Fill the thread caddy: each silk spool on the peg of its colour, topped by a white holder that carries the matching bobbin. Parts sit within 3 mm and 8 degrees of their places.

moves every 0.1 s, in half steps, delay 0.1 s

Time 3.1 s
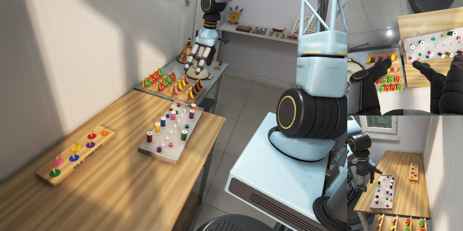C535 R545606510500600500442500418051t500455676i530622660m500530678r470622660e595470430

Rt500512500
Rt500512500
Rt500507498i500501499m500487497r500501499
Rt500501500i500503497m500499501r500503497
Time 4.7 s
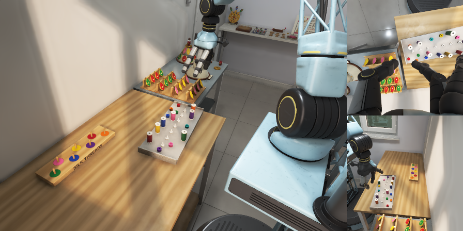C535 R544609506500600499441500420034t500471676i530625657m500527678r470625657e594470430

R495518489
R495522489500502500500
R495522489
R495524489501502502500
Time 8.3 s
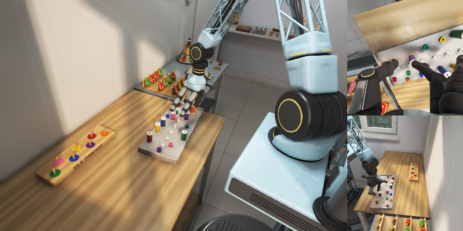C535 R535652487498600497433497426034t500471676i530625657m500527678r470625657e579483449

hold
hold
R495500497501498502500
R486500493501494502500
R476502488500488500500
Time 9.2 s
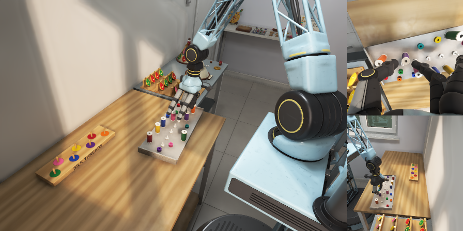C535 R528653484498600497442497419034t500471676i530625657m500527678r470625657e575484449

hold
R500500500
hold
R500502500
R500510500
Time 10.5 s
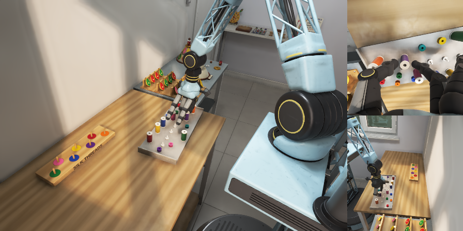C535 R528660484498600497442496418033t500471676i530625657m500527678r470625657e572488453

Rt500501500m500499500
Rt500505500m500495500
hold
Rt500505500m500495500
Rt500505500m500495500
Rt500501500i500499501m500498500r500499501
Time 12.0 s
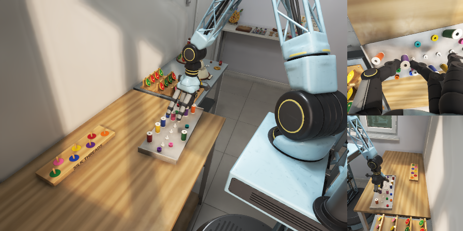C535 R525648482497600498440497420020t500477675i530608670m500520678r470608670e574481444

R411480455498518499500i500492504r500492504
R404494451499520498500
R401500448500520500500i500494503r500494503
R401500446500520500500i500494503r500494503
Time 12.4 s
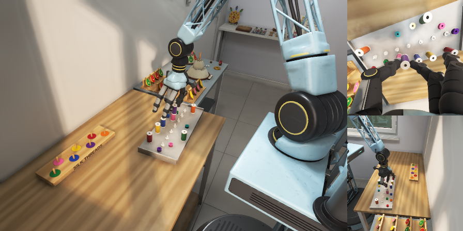C535 R506644472498600498430497429020t500477675i530600674m500520678r470600674e562481438

R401500448500520500500
R401500448501520502500
R401498448501520502500
R402498450500520500500
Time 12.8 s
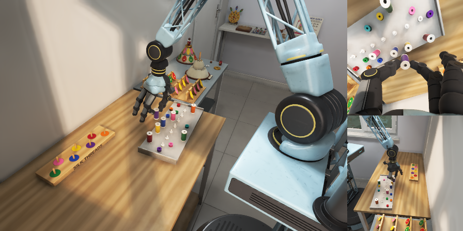C535 R484644461497600498420497440020t500477675i530595676m500520678r470595676e548483432

R401500448498520501500
R401500448499520502500
R403500447501520502500
R401500448500522500500
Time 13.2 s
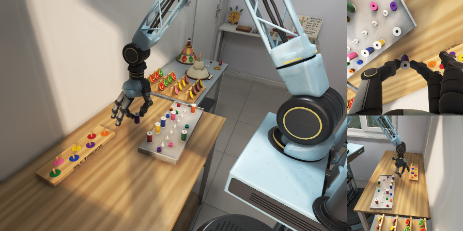C535 R463644450497600498412496453020t500477675i530595676m500520678r470595676e534487425

R399500448500520500500
R402500450501520502500
R401498448501520502500
R403500447501520502500
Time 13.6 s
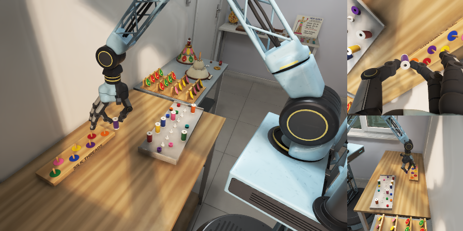C535 R442644438497600499405496468020t500477675i530595676m500520678r470595676e521494417

R411510453500518500500
R423516459500516500500
R445520471501512502500
R466520482501508502500
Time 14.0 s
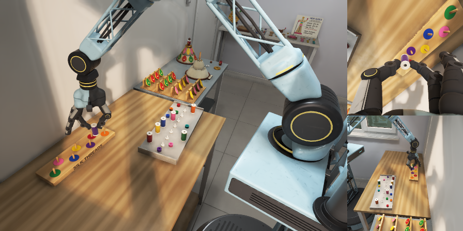C535 R424646429497600499402497481020t500477675i530595676m500520678r470595676e510502411

R486512493
R496504499
hold
hold
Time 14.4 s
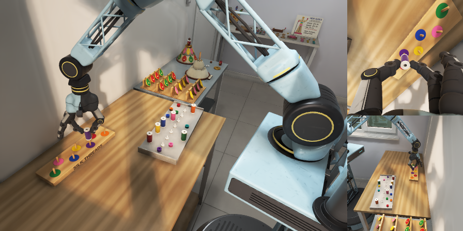C535 R421649427497600499402497483020t500477675i530595676m500520678r470595676e508503410

hold
hold
R500502500
R500506500
R502510501
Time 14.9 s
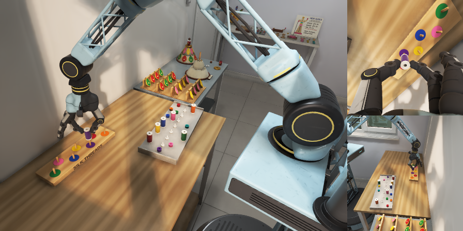C535 R421649427496600499402496483020t500477675i530595676m500520678r470595676e508503411

R502512501
R502512501
R500512500
R500510500
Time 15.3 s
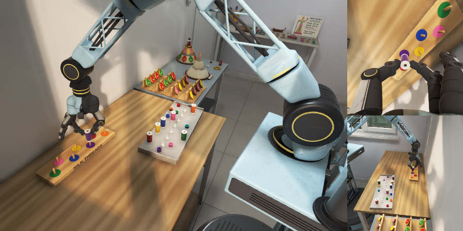C535 R421652427497600499402496483020t500477675i530595676m500520678r470595676e507505411

R500510500
R500512500
R500512500
R500512500
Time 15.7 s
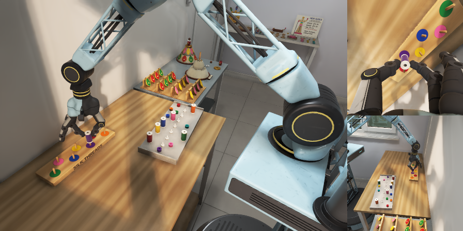C535 R421654427496600499402496483020t500477675i530595676m500520678r470595676e506506411

R500510500
R500510500
R500510500
R502512499
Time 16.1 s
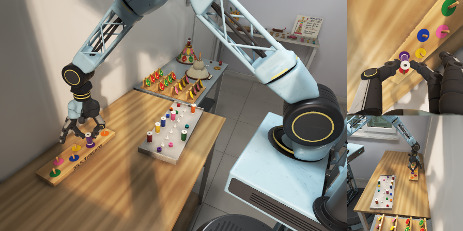C535 R421656427496600499402496483020t500477675i530595676m500520678r470595676e505508412

R502512499
R500510500
R500506500
hold
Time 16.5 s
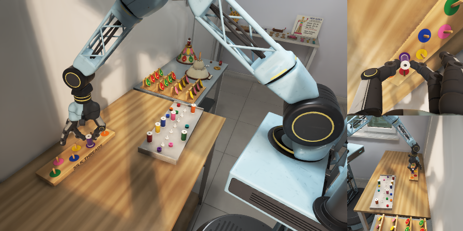C535 R421659427496600499402496483020t500477675i530595676m500520678r470595676e504509412

hold
Rt500506498m500491497
Rt500501500m500498500
Rt500499500m500501500
hold
Rt500499500m500501500
Rt500499500
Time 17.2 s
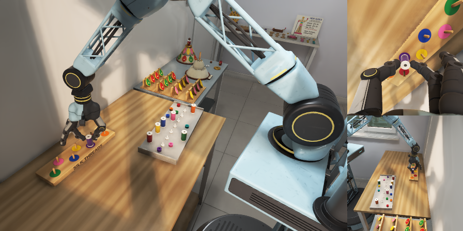C535 R421659427496600499402496483023t500476676i530595676m500522678r470595676e504509412

Rt500496500m500504500
Rt500495500
Rt500496500i500505497r500505497
Ri500517491m500502500r500517491
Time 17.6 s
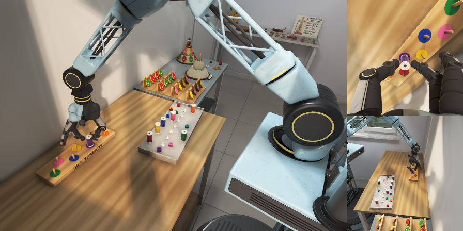C535 R421659427496600499402496483031t500472676i530595676m500526678r470595676e504509412

R500494500i500520488r500520488
R500484500i500516490r500516490
R501470502i500514490r500514490
R503458503i500511492r500511492
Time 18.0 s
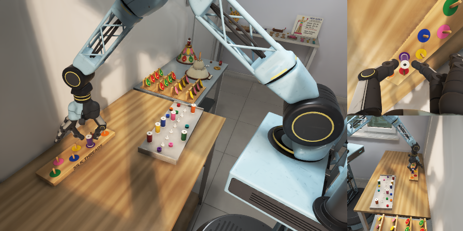C535 R421656427496600499402496483033t500471676i530617664m500527678r470617664e506507411

R512456507
R529470517i500503497r500503497
R550488532i500502498r500502498
R571498547500500500500i500503497r500503497
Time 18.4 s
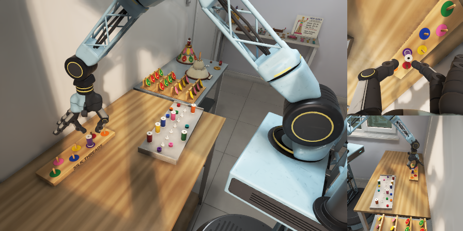C535 R427649431496600499402496483033t500471676i530621660m500527678r470621660e511501413

R585500554i500504496r500504496
R592500558i500504496r500504496
R595500560
R595500560i500503497r500503497
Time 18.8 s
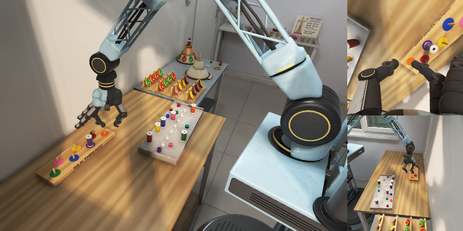C535 R446650443496600499402496483033t500471676i530622660m500527678r470622660e522494420

R595500560
R595500560
R595500561
R595500561i500503497r500503497
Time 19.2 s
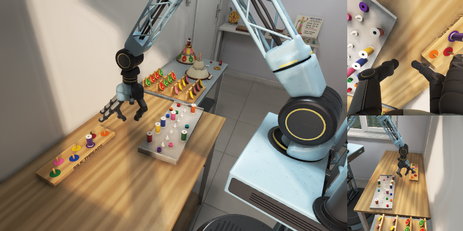C535 R466649456496600499402496482033t500471676i530621661m500527678r470621661e533489427

R595500560
R595500560
R595500560i500503497r500503497
R595500561
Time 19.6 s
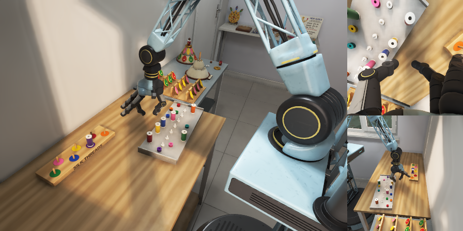C535 R486650469496600499402496483033t500471676i530619662m500527678r470619662e545486434

R595500560i500503497r500503497
R595500560i500506495r500506494
R595500560
R595500560i500505496
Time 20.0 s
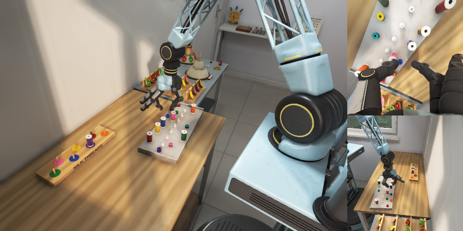C535 R507650482496600499402496483033t500471676i530622660m500527678r470619662e558484441

R595500560i500503497
R595500560r500506495
R590502559
R582508552r500504497
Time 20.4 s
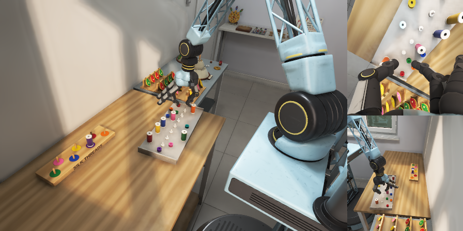C535 R527650495496600499402496483033t500471676i530624657m500527678r470622659e571484447

R565514543r500502498
R545518527r500501499
R525516516
Rr500501499
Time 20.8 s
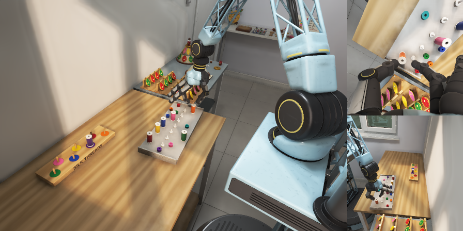C535 R537653501496600499402496483033t500471676i530624657m500527678r470624658e577486452

R502500501
hold
hold
R500510500
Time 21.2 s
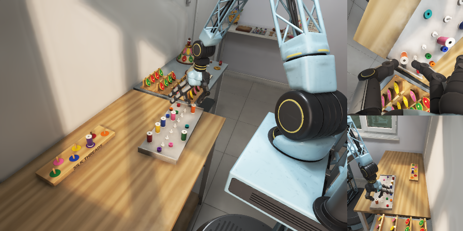C535 R537653501496600499402496483033t500471676i530624657m500527678r470625657e576486452

R500522500
R500528500
R500526500
R500518500
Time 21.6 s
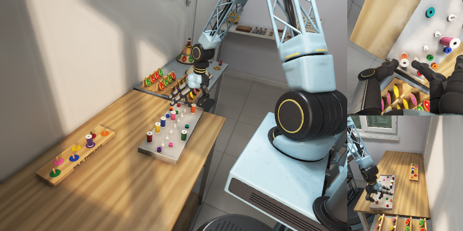C535 R538658501496600499402496483033t500471676i530624657m500527678r470625657e575489455

R500512500
hold
hold
hold
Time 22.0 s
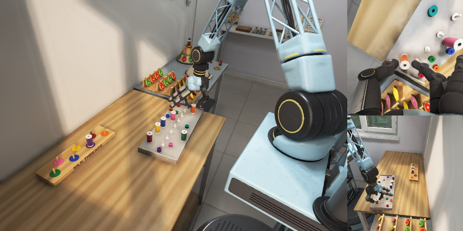C535 R538660501496600499402496483033t500471676i530624657m500527678r470625657e574490456

Rt500503500m500497500
Rt500505500m500495500
Rm500495500
Rt500505500m500495500
Rt500501500m500499500
Rt500504499i500498502m500493498r500497502
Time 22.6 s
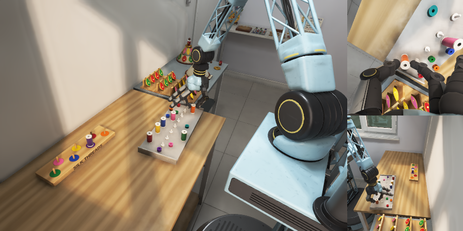C535 R538660501496600499402496483023t500476676i530624657m500522678r470625657e574490456

Rt500508497i500493506m500487495r500493506
Rt500510497m500484494r500493506
R498494499i500492506r500492506
R495480497t500510497i500492506r500492506
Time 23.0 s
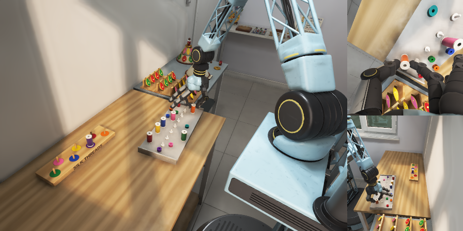C535 R538660501496600499402496483020t500477675i530619662m500520677r470618662e574490456

R485460492i500492506m500485495r500492506
R469440484i500492505r500492505
R447438473i500492505r500492505
R426452464i500492505r500492505
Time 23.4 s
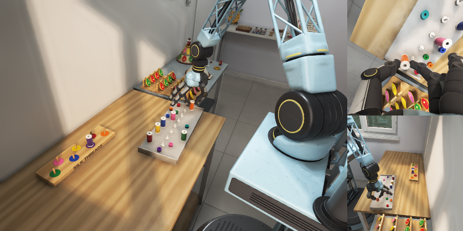C535 R533650499496600500402496483019t500477675i530609669m500520678r470608669e574484448

R412472457i500492505r500492505
R407488453i500492504r500492504
R406498451
R406500451
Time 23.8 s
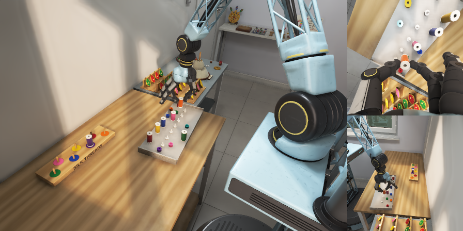C535 R514645490497600499402497483019t500477675i530599674m500520678r470599675e563482442

R405500453i500496501r500497501
R405500453
R407500453
R406500451
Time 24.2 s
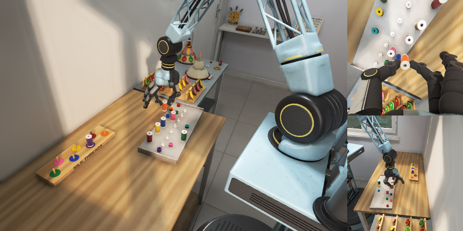C535 R494645479497600499402497483019t500477675i530594676m500520678r470595676e551485437

R407498453
R407500453
R407500453
R404500451
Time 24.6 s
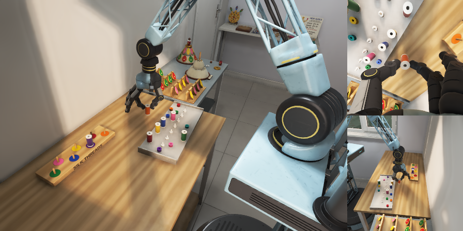C535 R474645469497600499402497483019t500477675i530594676m500520678r470595676e539488432

R404500451
R405500453
R407500453
R406500451
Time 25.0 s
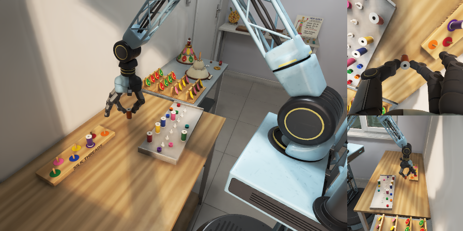C535 R453645459497600499402497483019t500477675i530594676m500520678r470595676e528493427

R411504453
R421516459
R438524469
R459526480
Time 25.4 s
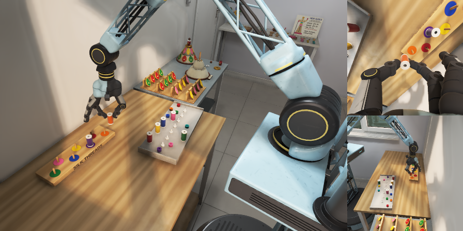C535 R435647449497600499402497483019t500477675i530594676m500520678r470595676e517501423

R478518489
hold
hold
hold
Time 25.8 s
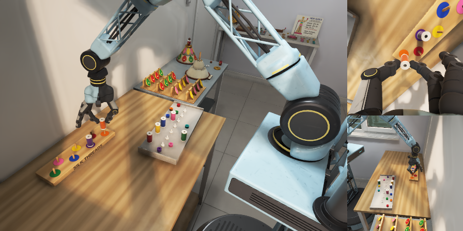C535 R431651447497600499402497483019t500477675i530594676m500520678r470595676e515503423

hold
hold
R502504501
R502508501
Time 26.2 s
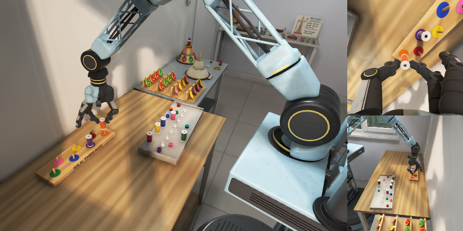C535 R431651447496600499402496483019t500477675i530594676m500520678r470595676e515503423

R502510501
R502510501
R502510499
R500512500
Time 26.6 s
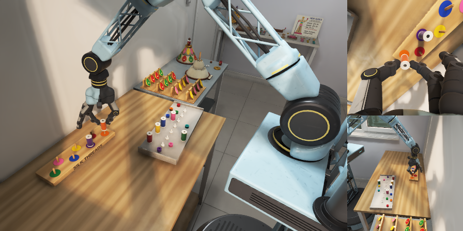C535 R432653448496600499402496483019t500477675i530594676m500520678r470595676e514504423

R500512500
R500512500
R500512500
R500512500
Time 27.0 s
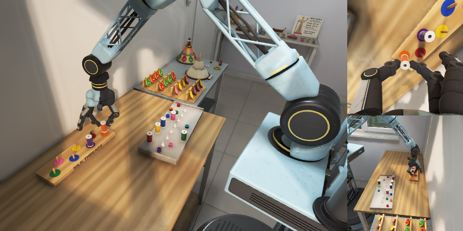C535 R431656447496600499402496483019t500477675i530594676m500520678r470595676e513505424

R500510500
R500510500
R500510500
R500512500
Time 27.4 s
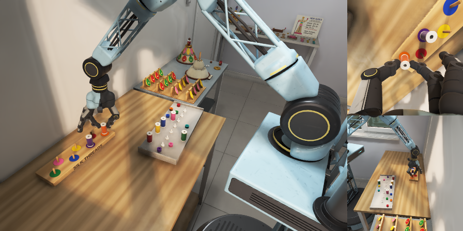C535 R431658447496600499402496483019t500477675i530594676m500520678r470595676e512507424

hold
R502504499
hold
hold
